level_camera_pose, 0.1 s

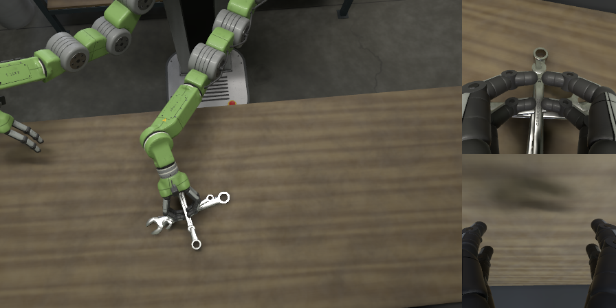R -667 1045 346, 3 94 -34, 100 0 9, 126, tips 18 -74 147, 18 74 147, -18 74 147, -18 -74 147. L -131 1096 138, 30 58 -75, -93 0 -37, 4, tips 18 10 131, 18 -10 131, -18 -11 131, -18 11 131. Camera 1153, 0 96 30, 100 -1 0
R333761336503594466600500509126t500500500i500500500m500500500r500500500 L467774285530558425407500463004t500500500i500500500m500500500r500500500

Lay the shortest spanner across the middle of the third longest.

L467775284530559425407500463004i500500501m500508495r500492496
